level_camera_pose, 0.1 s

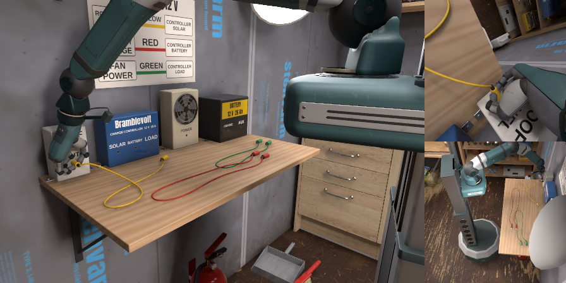R -365 286 760, 3 80 60, -56 51 -65, 1, tips 19 35 105, 19 58 108, 6 45 63. Base. Camera 322, 0 27 96, 100 -1 0
R409571440503580560444551435001t500500500i500500500m500500500 B500500500

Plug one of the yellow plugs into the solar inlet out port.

R408571441503580560444551435000t500516492i504482488
